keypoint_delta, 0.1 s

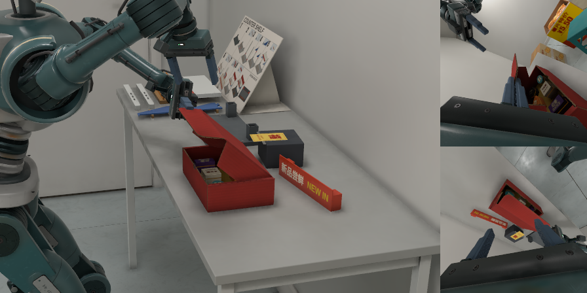R -53 479 1700, 22 95 23, -91 12 40, 85. L -79 620 1893, 28 0 -96, -15 99 -4, 2. Base. Camera 1594, 0 36 93, 100 -1 0

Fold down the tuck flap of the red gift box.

R526487541487510510464505464 L496513499505496501495504498
